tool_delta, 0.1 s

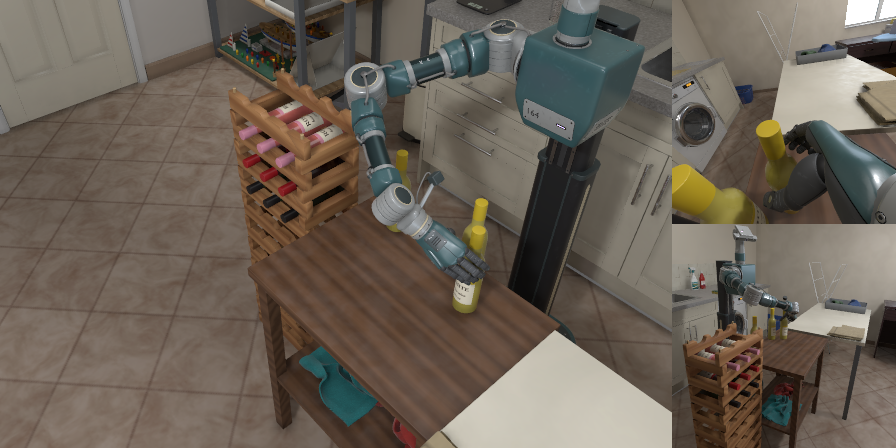R 293 980 982, 64 71 30, 43 -1 -90, 73, tips 15 2 125, 21 91 125, 4 91 125, -13 92 122, -28 93 108. Base. Camera 1146, -1 67 74, 100 1 0

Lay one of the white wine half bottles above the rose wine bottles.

R470500531500500500501t500500500i500500500m500500500r500500500l500500500 B500500500
